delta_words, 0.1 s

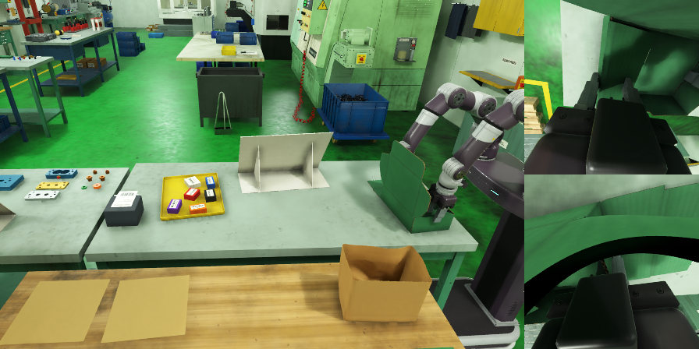R 634 829 1315, 9 100 2, -16 0 99, 7. L 681 775 1084, -2 99 14, -16 -15 98, 45. Base. Camera 1695, 1 49 87, 100 -2 0

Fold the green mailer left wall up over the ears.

R right 2 down 8 tipright 1 close 7 L down 14 near 2 tipnear 6 tipright 1 close 8 B500500500
